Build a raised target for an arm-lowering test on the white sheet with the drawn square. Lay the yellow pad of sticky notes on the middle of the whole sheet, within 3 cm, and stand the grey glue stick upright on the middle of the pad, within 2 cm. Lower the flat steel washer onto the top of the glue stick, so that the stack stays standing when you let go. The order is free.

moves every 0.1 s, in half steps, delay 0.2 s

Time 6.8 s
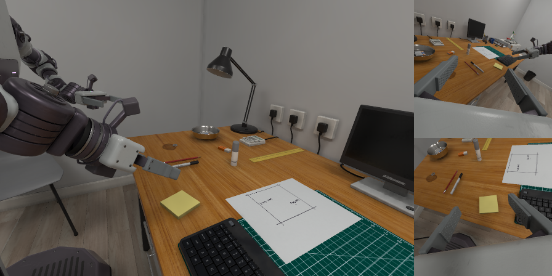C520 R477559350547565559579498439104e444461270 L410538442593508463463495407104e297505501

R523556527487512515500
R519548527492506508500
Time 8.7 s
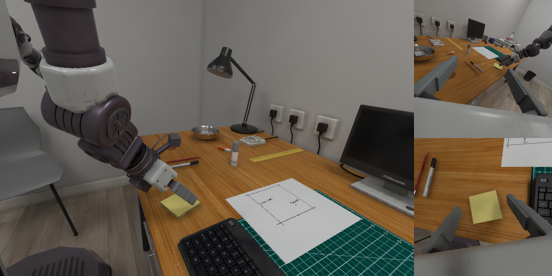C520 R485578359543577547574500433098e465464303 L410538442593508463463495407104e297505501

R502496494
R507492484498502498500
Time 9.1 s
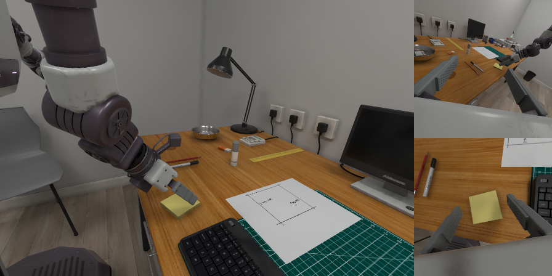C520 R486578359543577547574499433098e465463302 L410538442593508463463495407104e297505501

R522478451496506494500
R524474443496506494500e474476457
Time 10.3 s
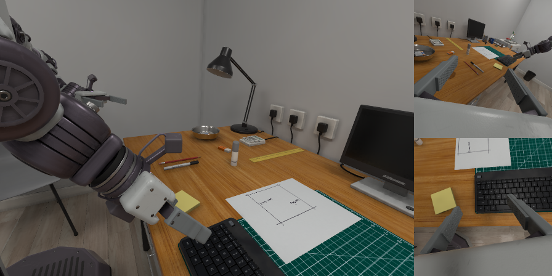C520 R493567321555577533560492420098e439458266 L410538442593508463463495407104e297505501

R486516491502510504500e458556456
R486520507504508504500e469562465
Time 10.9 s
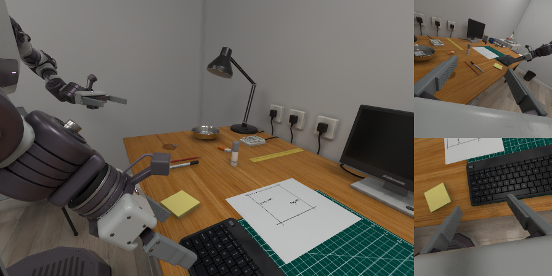C520 R489573320554578531553497415098e429477254 L410538442593508463463495407104e297505501

R489512566504490504500
R493506570502488502500e517562513
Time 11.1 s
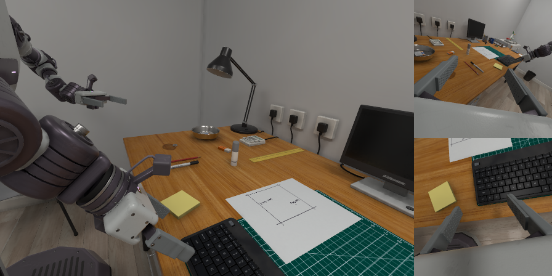C520 R488576326552578534555500416098e429484254 L410538442593508463463495407104e297505501

R493502572502486500500e521556519
R495494572502486500500e525548523
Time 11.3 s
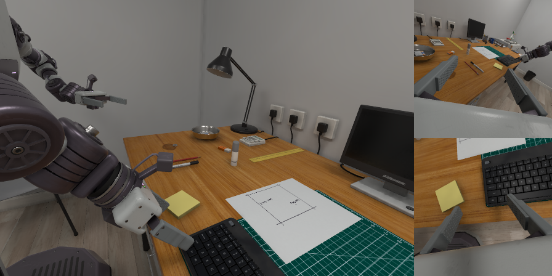C520 R487577333550578537558502418098e430491256 L410538442593508463463495407104e297505501

R493494566502486500500e525538523
R496490560500486498500e527530525
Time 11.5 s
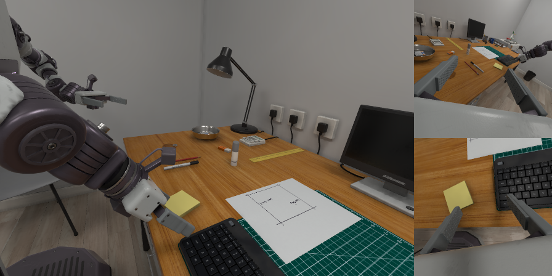C520 R487577341548578540562502422098e433496258 L410538442593508463463495407104e297505501

R496488554500486498500e525526525
R496488546500488496500e523518523
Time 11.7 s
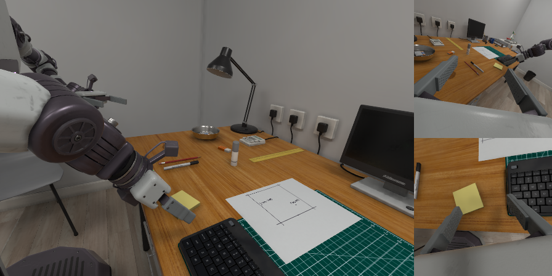C520 R486576348546578543566503425098e436500261 L410538442593508463463495407104e297505501

R497490536500490496500
R499490528500492498500
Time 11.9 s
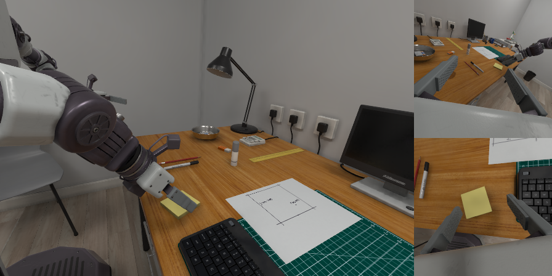C520 R486575354544577545570502428098e438502264 L410538442593508463463495407104e297505501

R499494518
R498496510500498498500
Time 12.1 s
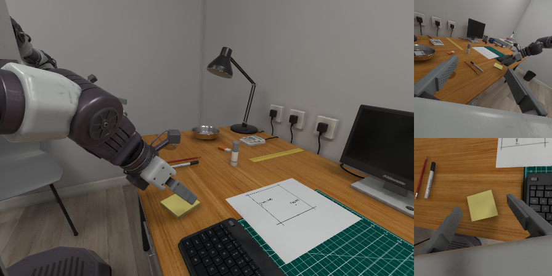C520 R486574358544577547572501431098e440503265 L410538442593508463463495407104e297505501

hold
R498498500
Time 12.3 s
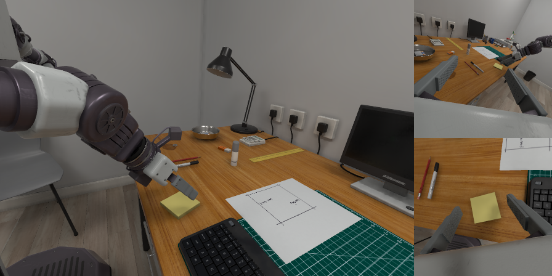C520 R486574360543577547573501432098e440504266 L410538442593508463463495407104e297505501

hold
hold
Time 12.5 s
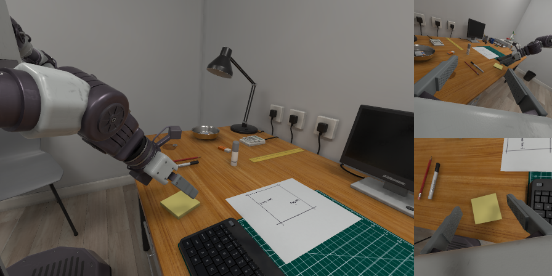C520 R486574360544577547574500432098e440504266 L410538442593508463463495407104e297505501

hold
hold
R498498498
R496496498
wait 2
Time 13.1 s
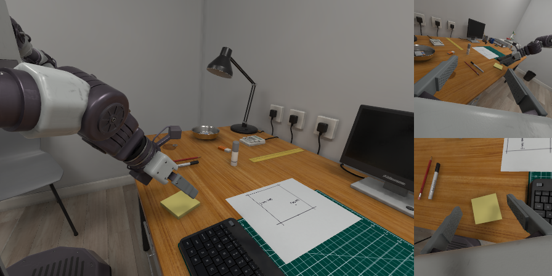C520 R486574360544577547573500432098e440503266 L410538442593508463463495407104e297505501

R500502500
R502516502
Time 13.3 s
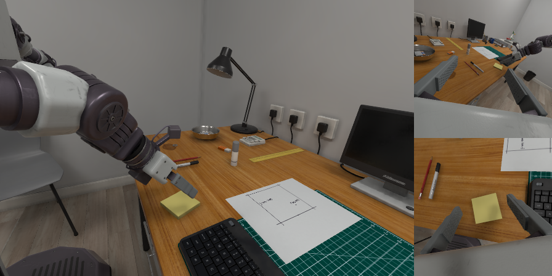C520 R485573360544577547573500432098e440503266 L410538442593508463463495407104e297505501

R504532506
R506540508500498500500
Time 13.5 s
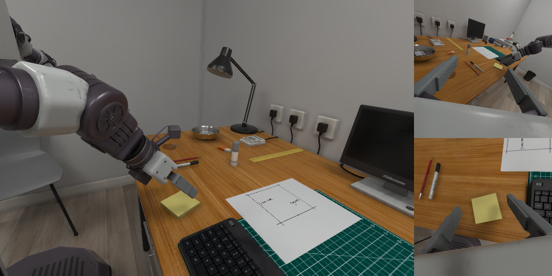C520 R486574360544577547573500432098e440504266 L410538442593508463463495407104e297505501

R506540508
R504534504
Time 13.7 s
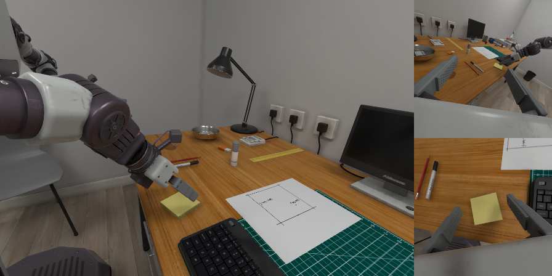C520 R486578361543577547574500432098e440507268 L410538442593508463463495407104e297505501

R500530502
R500524502
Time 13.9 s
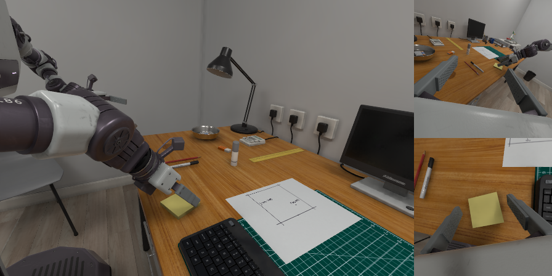C520 R487583362543577548574500433098e440510269 L410538442593508463463495407104e297505501

R498518500
R498508500
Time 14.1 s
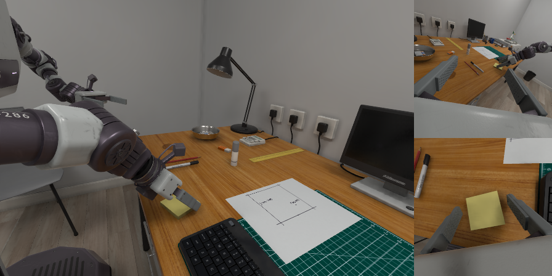C520 R487586362543577547574500433098e440511269 L410538442593508463463495407104e297505501

hold
hold
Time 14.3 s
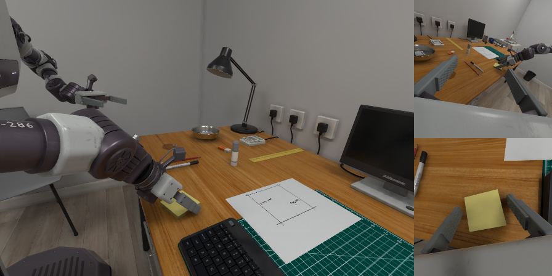C520 R487588362543577547574500433098e440512269 L410538442593508463463495407104e297505501

R500498498500500500469
hold
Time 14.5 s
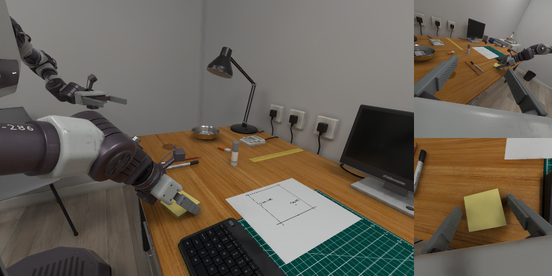C520 R487588362543577547574500433098e440512269 L410538442593508463463495407104e297505501

hold
R498498500
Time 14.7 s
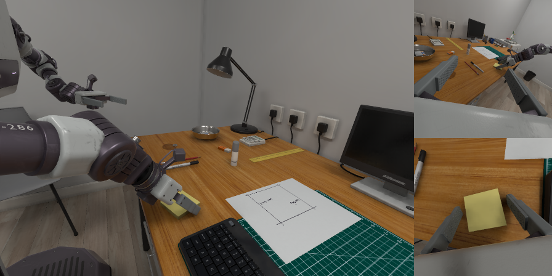C520 R487588362543577547574500433090e440512269 L410538442593508463463495407104e297505501

hold
hold
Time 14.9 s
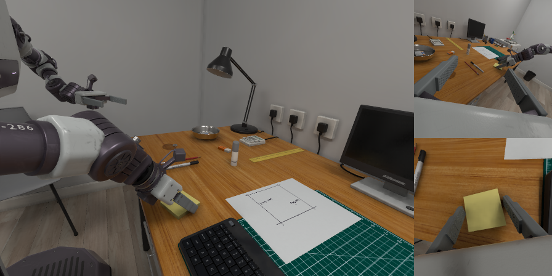C520 R487588362543577547574500433075e440512269 L410538442593508463463495407104e297505501

hold
hold
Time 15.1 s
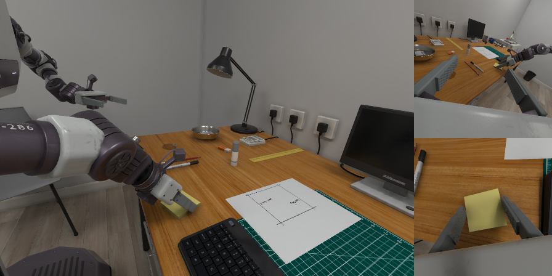C520 R487588362543577547574500433075e440512269 L410538442593508463463495407104e297505501

R498496500500500500490
R500482500
R504464500
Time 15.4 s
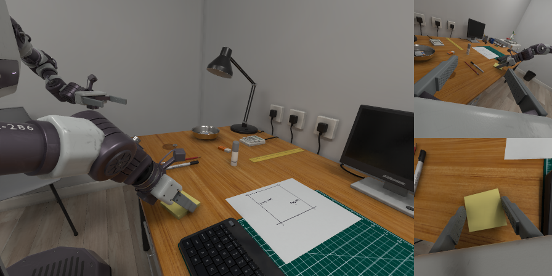C520 R487588362543577547574500433075e440512269 L410538442593508463463495407104e297505501

R516452499
R534446499500502500500
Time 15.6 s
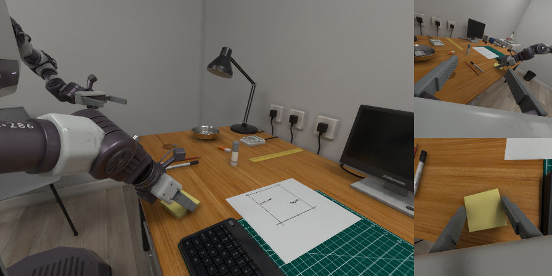C520 R488585362543577547574500433074e441510269 L410538442593508463463495407104e297505501

R562450498500508500500
R584460499498512500500
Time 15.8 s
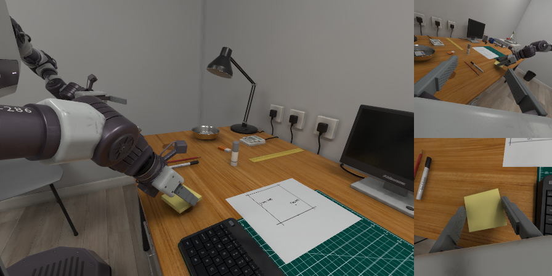C520 R490580362543577547574500433074e442508269 L410538442593508463463495407104e297505501

R596474498498514500500e536500539
R602482498500516500500
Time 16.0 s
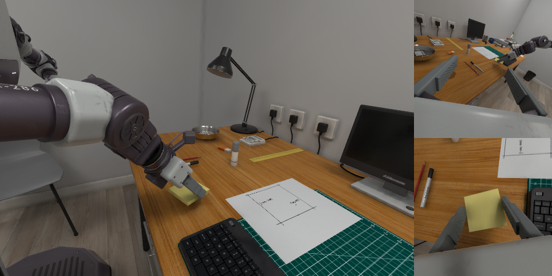C520 R498575362545577546572500430074e445508272 L410538442593508463463495407104e297505501

R600488498500516500500
R602492498500516498500
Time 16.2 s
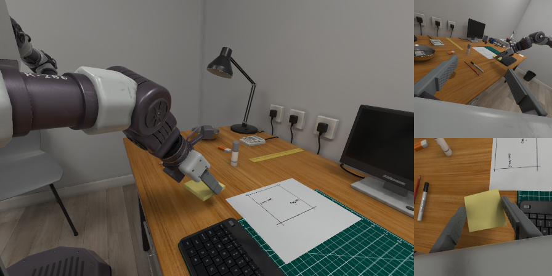C520 R509573362547577543568500426074e449508277 L410538442593508463463495407104e297505501

R604496496500516498500
R602500496500516498500
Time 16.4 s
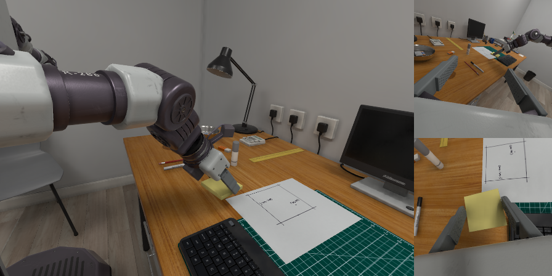C520 R520572362549577541563500423074e452509282 L410538442593508463463495407104e297505501

R598506496500516498500
R598512496500516498500
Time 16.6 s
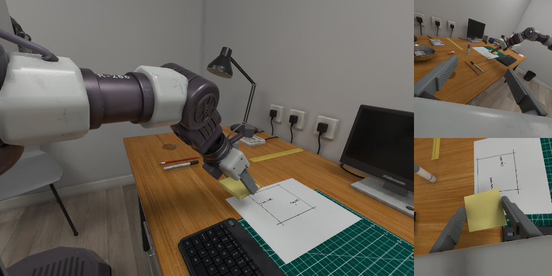C520 R531572362551577538559501419074e456510289 L410538442593508463463495407104e297505501

R588518497498516498500
R576522497498512498500
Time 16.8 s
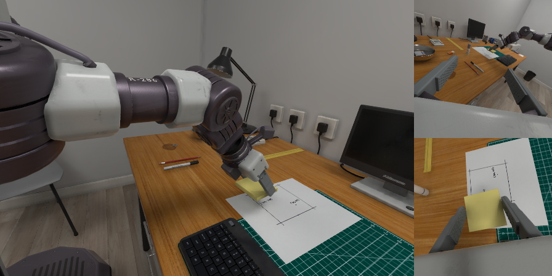C520 R542573361553577535554501416074e460511296 L410538442593508463463495407104e297505501

R560526498500508498500
R548526498500506498500
